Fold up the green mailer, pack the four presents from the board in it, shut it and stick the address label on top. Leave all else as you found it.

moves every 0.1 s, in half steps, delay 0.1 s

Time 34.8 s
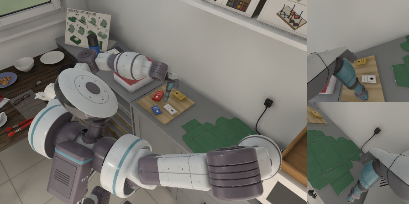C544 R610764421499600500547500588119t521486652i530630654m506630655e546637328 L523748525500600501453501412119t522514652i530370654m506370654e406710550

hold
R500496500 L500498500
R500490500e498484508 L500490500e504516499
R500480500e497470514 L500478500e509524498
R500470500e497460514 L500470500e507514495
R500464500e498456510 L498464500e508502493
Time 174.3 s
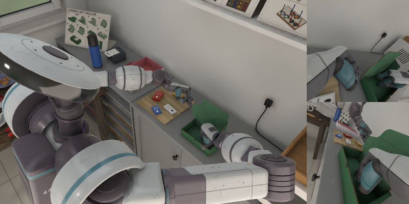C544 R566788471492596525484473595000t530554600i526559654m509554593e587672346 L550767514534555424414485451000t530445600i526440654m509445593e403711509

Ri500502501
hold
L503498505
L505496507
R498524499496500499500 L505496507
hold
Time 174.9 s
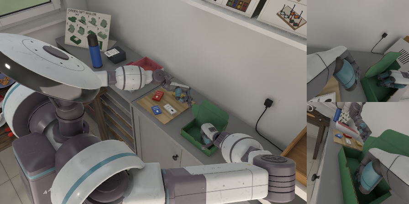C544 R566788471492596526484473595000t530554600i526560654m509554593e587672345 L550766515534555424414485451000t530445600i526440654m509445593e402711510

hold
hold
Ri499501500 L538500508e537496502
L565500510
L543494492
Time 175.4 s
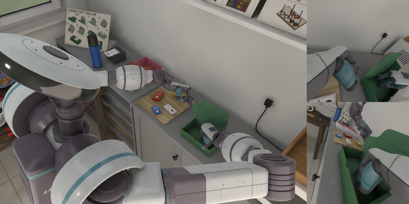C544 R566788471492596525484474595000t530554600i526560654m509554593e587672346 L552766516534555424414485451000t530445600i526440654m509445593e405711510

Ri499502501 L498492472
Ri499503501 L467486462504494498500
L458484460508488496500
L460492461514482493500
Ri500501500 L467496462515478492500
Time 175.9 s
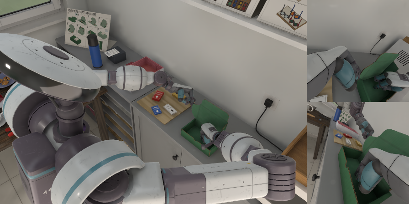C544 R566788471492596525484474595000t530554600i526560654m509554593e587672346 L552763509538557427416488447000t530445600i526440654m509445593e400708511

L477498465512482492500
Ri500501500 L486498467508488494500
L494502466507492495500i500502499
Ri500499500 L517500470503494497500
L543498476
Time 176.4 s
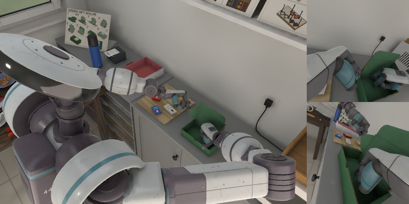C544 R566788472491596525484474595000t530555600i526560653m509554593e587672346 L546763500552562441425500434000t530445600i526439654m509445593e388702513

L563500485i500501500
Ri500501500 L566506496t500499500
R498524499 L564512504
L559514511
Ri499502501 L551516514
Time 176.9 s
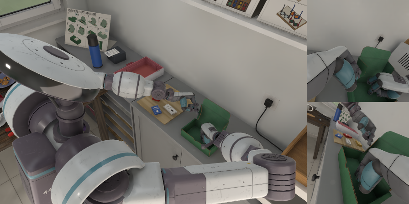C544 R566788472492596525484474595000t530554600i526560654m509554593e587672346 L560763496553561441426500433000t529446600i526442653m509445593e399709511

Ri499504501 L541516514
Ri499503501 L525510511i500499500
Ri500501501 L509506505i500498501
Ri499503501 L476494498
Ri500499500 L445484491502500501500i499497501
